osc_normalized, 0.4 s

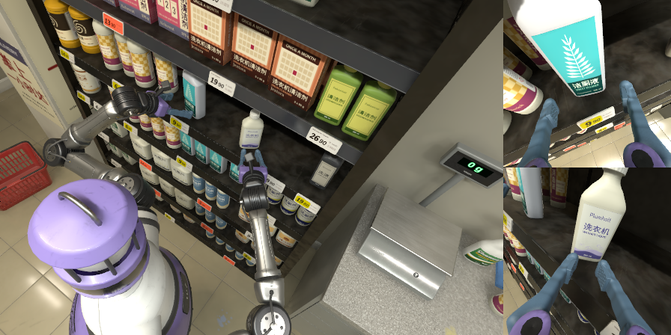R 424 367 1206, 16 95 -26, 99 -16 0, 31. L 203 579 1245, 70 45 -55, 54 -84 0, 100. Camera 205 -209 1997, 22 54 -81, 97 -20 13

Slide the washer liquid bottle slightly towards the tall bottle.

[-0.088, -0.302, 0.098, -0.323, 0.062, -0.080, -0.81, -0.172, -0.112, -0.002, -0.087, 0.150, 0.001, -0.99]
